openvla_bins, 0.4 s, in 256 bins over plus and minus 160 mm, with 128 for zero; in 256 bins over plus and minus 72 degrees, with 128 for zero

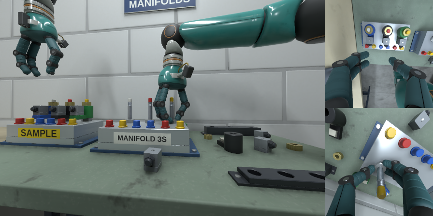R 30 30 319, 0 100 0, -89 -1 -46, 18, tips 0 -17 144, 12 16 146, -12 20 146. L -357 -113 318, 1 100 1, 99 0 -10, 44, tips 0 32 146, 12 -30 147, -12 -30 147. Base. Head 6 0. Camera 104, 0 -100 0

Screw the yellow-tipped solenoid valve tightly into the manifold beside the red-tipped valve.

128 128 126 127 215 129 6 128 128 128 128 128 128 128 128 128 128 128 128 128 128 128 91 128 128 128 128 128 128 128 128 128 128 128 128 128 128
